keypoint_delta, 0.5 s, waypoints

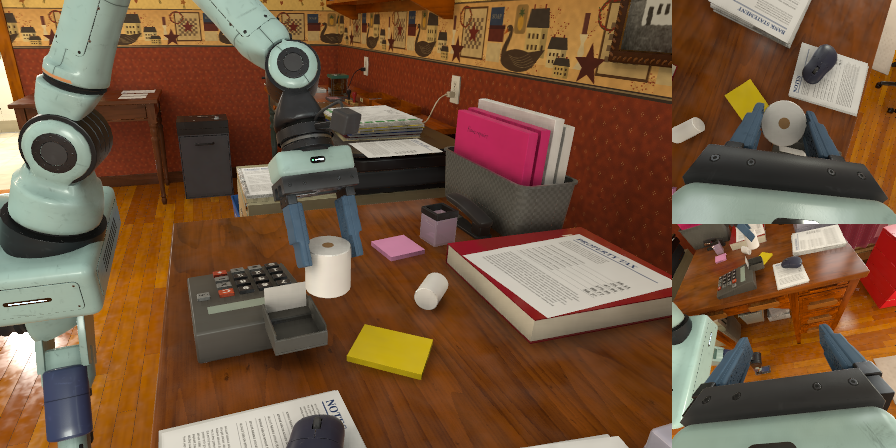R -557 166 260, 79 57 21, 25 1 -97, 94. L -7 254 510, 21 86 -46, -91 0 -42, 55. Camera 411, 0 39 92, 100 0 0

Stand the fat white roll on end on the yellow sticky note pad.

R500500500 L569559503533499506504499517
